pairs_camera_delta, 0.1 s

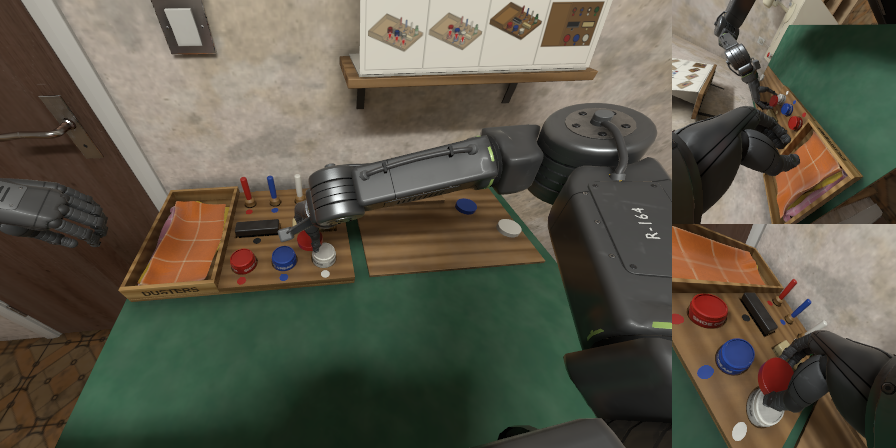R -53 27 547, 1 70 72, -45 -64 62, 44, tips 13 10 105, 19 67 105, 3 66 105, -11 59 102, -23 60 92. L -374 23 388, -4 47 88, -99 7 -8, 19, tips 16 -28 105, 18 -60 105, 3 -60 105, -10 -61 102, -23 -62 92. Base. Head -12 46. Camera 1296, 0 -69 -72

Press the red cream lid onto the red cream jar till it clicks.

R: position x=-58 y=+9 z=-6 rotation rx=+0.0 ry=+0.4 rz=+0.3 grip=-14 thumb thumb_x=+3 thumb_y=+38 thumb_z=-12 index index_x=-2 index_y=-24 index_z=-5 middle middle_x=+0 middle_y=-16 middle_z=-4 ring ring_x=+0 ring_y=-1 ring_z=+0 little little_x=+0 little_y=+0 little_z=+0 | L: grip=-1 thumb thumb_x=+0 thumb_y=+0 thumb_z=+0 index index_x=+0 index_y=+0 index_z=+0 middle middle_x=+0 middle_y=+0 middle_z=+0 ring ring_x=+0 ring_y=+0 ring_z=+0 little little_x=+0 little_y=+0 little_z=+0 | base forward=+0 left=+0 turn_left=+0.0
